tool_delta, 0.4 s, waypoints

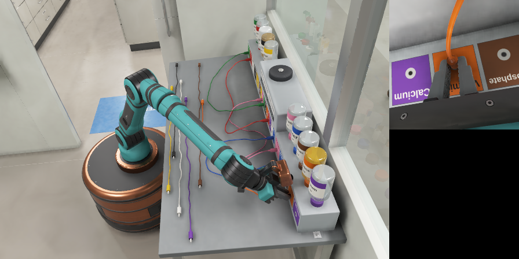R 206 972 681, 73 69 2, -3 0 100, 13. Camera 1031, -8 68 73, 99 11 0

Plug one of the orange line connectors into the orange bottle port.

R500500501500500500515
